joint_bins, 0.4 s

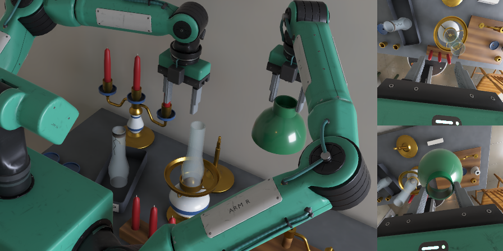R joints 137 41 -115 80 -58 104 -145, 596 -313 427, 0 0 -100, 0 -100 0, 55. L joints 126 5 -93 82 126 -95 77, 492 -96 385, -1 0 -100, 0 -100 0, 61. Torso joints 512. Camera -403 -587 1105, 70 36 -61, 52 -85 8

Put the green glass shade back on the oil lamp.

137 113 137 146 147 124 162 106 133 172 130 186 132 134 141 242 128
